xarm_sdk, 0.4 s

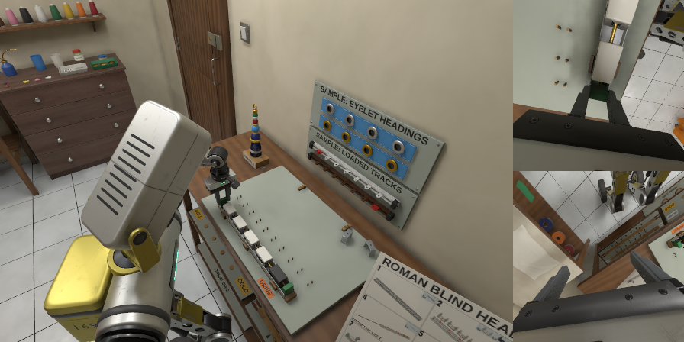R 270 -300 315, 0 0 -100, 0 100 0, 110. L 205 428 70, 0 1 -100, -90 -43 0, 31. Base. Camera 259 -367 862, 8 77 -64, 99 -11 -1
right.set_servo_cartesian([270.0, -299.5, 314.9, 180.0, 0.0, 180.0])
right.set_gripper_position(850)
left.set_servo_cartesian([204.6, 428.0, 69.7, -179.9, 0.4, -64.2])
left.set_gripper_position(238)
base.move(0.0, 0.0, 0.0)

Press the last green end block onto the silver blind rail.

left.set_servo_cartesian([204.8, 428.2, 59.5, -179.9, 0.3, -64.3])
left.set_gripper_position(175)
